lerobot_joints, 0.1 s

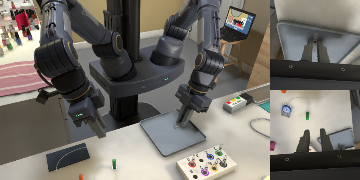R joints 48 29 31 67 -14 78 -83, 502 -447 133, 16 30 -94, -88 47 0, 22. L joints -34 59 -4 71 5 49 -61, 511 -150 19, 0 -36 -93, 100 0 0, 10. Torso joints 355. Camera 911 -607 558, -69 45 -57, 54 84 1
{"right_j1.pos": 48.1, "right_j2.pos": 29.2, "right_j3.pos": 31.2, "right_j4.pos": 66.6, "right_j5.pos": -13.8, "right_j6.pos": 78.2, "right_j7.pos": -83.2, "right_grip.pos": 20, "left_j1.pos": -34.0, "left_j2.pos": 58.7, "left_j3.pos": -3.8, "left_j4.pos": 71.3, "left_j5.pos": 5.3, "left_j6.pos": 49.4, "left_j7.pos": -61.4, "left_grip.pos": 9, "t1.pos": 355.2}

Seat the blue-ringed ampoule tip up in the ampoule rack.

{"right_j1.pos": 48.1, "right_j2.pos": 29.2, "right_j3.pos": 31.2, "right_j4.pos": 66.7, "right_j5.pos": -13.8, "right_j6.pos": 78.1, "right_j7.pos": -83.2, "right_grip.pos": 20, "left_j1.pos": -34.3, "left_j2.pos": 58.4, "left_j3.pos": -4.0, "left_j4.pos": 71.0, "left_j5.pos": 5.2, "left_j6.pos": 49.9, "left_j7.pos": -61.1, "left_grip.pos": 7, "t1.pos": 355.3}
